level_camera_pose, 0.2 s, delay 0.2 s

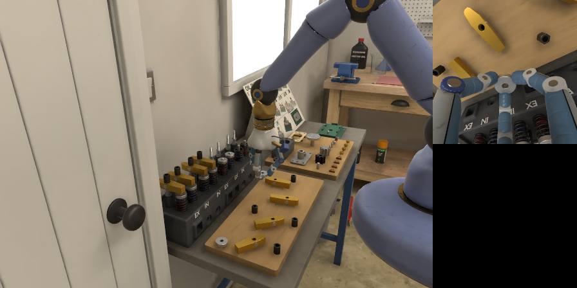R 125 486 884, 1 100 0, -100 1 -2, 23, tips 0 -19 145, 17 9 144, -17 10 145. Base. Camera 594, -1 40 92, 100 3 0
R531622471501600500400501498023t500500500i500500500m500500500 B500500500

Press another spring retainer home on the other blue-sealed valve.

R522612493501600501400501504008t500521489i473487482m528483480
